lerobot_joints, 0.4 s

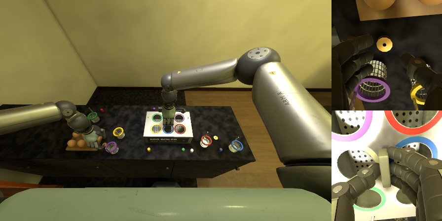R joints 98 8 -118 88 -63 12 -8, 513 -13 1012, -5 1 -100, -100 2 5, 6, tips 0 -15 144, 23 9 146, 0 9 146, -23 10 147. L joints 91 71 -121 110 -61 -9 -63, 410 407 945, 0 -1 -100, 99 -16 0, 37, tips 0 28 145, 23 -27 147, 0 -26 146, -23 -26 147. Torso joints 889. Base. Head 0 52. Camera 131 3 1613, 62 0 -79, 0 -100 0
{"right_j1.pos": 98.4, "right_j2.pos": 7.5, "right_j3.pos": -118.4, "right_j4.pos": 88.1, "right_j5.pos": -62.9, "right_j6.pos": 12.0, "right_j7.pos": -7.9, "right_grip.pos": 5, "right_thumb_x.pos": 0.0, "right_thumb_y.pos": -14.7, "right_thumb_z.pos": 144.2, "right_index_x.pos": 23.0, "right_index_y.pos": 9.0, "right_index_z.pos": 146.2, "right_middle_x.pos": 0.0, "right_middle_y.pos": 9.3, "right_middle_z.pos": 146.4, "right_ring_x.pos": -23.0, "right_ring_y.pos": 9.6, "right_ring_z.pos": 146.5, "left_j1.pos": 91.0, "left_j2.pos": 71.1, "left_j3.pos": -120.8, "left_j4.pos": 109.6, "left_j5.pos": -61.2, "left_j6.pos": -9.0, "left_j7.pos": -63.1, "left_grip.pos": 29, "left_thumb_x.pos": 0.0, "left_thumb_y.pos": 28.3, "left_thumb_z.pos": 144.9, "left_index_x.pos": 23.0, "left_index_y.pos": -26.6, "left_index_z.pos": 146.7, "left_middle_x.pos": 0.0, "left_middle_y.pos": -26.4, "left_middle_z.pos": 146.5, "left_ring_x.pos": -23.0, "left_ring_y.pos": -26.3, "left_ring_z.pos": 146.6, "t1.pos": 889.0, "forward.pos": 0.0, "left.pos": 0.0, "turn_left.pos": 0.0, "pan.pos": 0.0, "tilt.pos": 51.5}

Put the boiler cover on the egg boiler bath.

{"right_j1.pos": 98.2, "right_j2.pos": 7.4, "right_j3.pos": -118.5, "right_j4.pos": 87.8, "right_j5.pos": -62.7, "right_j6.pos": 11.9, "right_j7.pos": -8.0, "right_grip.pos": 8, "right_thumb_x.pos": 0.0, "right_thumb_y.pos": -16.4, "right_thumb_z.pos": 144.3, "right_index_x.pos": 23.0, "right_index_y.pos": 11.2, "right_index_z.pos": 146.3, "right_middle_x.pos": 0.0, "right_middle_y.pos": 11.6, "right_middle_z.pos": 146.5, "right_ring_x.pos": -23.0, "right_ring_y.pos": 11.9, "right_ring_z.pos": 146.7, "left_j1.pos": 91.0, "left_j2.pos": 71.0, "left_j3.pos": -120.8, "left_j4.pos": 109.5, "left_j5.pos": -61.2, "left_j6.pos": -9.0, "left_j7.pos": -63.1, "left_grip.pos": 29, "left_thumb_x.pos": 0.0, "left_thumb_y.pos": 28.4, "left_thumb_z.pos": 144.8, "left_index_x.pos": 23.0, "left_index_y.pos": -26.7, "left_index_z.pos": 146.6, "left_middle_x.pos": 0.0, "left_middle_y.pos": -26.5, "left_middle_z.pos": 146.4, "left_ring_x.pos": -23.0, "left_ring_y.pos": -26.0, "left_ring_z.pos": 146.6, "t1.pos": 888.8, "forward.pos": 0.0, "left.pos": -0.1, "turn_left.pos": 0.0, "pan.pos": 0.0, "tilt.pos": 51.5}
